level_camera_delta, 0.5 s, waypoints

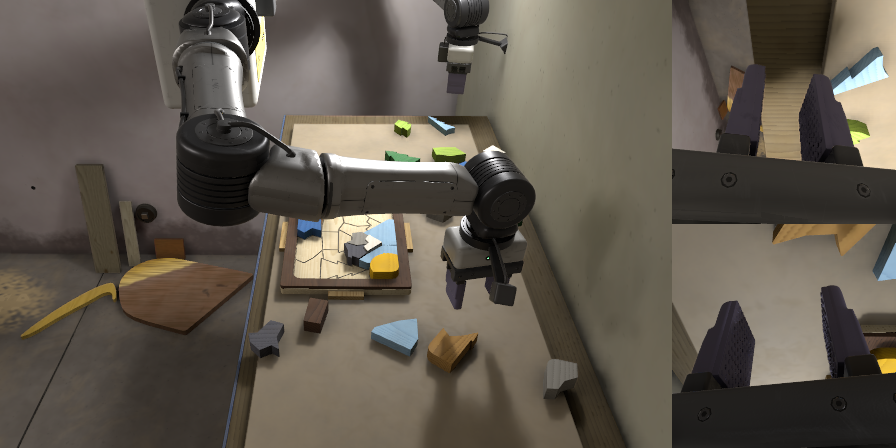R 192 568 584, -1 100 1, -98 0 -19, 48. L 276 559 1255, 0 100 0, -20 0 -98, 27. Base. Camera 653, 0 61 79, 100 0 0

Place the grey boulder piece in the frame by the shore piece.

R601513388499553500500 L500500500 B500500500
